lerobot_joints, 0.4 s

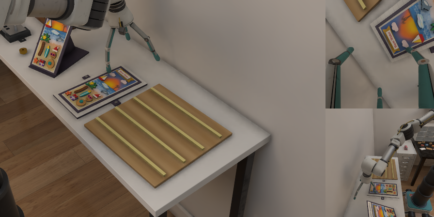R joints 60 -17 -98 44 56 -66 -52, 617 220 44, 22 1 -97, -54 84 -11, 175, tips 0 -96 200, 84 49 199, -83 48 200. Torso joints 532. Base. Camera -70 -912 925, 45 62 -65, 81 -59 0
{"j1.pos": 60.4, "j2.pos": -17.2, "j3.pos": -98.1, "j4.pos": 44.2, "j5.pos": 55.7, "j6.pos": -65.9, "j7.pos": -51.5, "grip.pos": 100, "thumb_x.pos": 0.0, "thumb_y.pos": -96.4, "thumb_z.pos": 199.7, "index_x.pos": 83.6, "index_y.pos": 48.6, "index_z.pos": 199.5, "middle_x.pos": -83.5, "middle_y.pos": 48.2, "middle_z.pos": 199.7, "t1.pos": 532.3, "forward.pos": 0.0, "left.pos": 0.0, "turn_left.pos": 0.0}

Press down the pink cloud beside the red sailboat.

{"j1.pos": 60.5, "j2.pos": -16.8, "j3.pos": -98.0, "j4.pos": 44.9, "j5.pos": 55.5, "j6.pos": -66.1, "j7.pos": -51.3, "grip.pos": 100, "thumb_x.pos": 0.0, "thumb_y.pos": -96.3, "thumb_z.pos": 199.7, "index_x.pos": 83.4, "index_y.pos": 48.4, "index_z.pos": 199.6, "middle_x.pos": -83.7, "middle_y.pos": 48.4, "middle_z.pos": 199.5, "t1.pos": 532.3, "forward.pos": 0.0, "left.pos": 0.0, "turn_left.pos": 0.0}
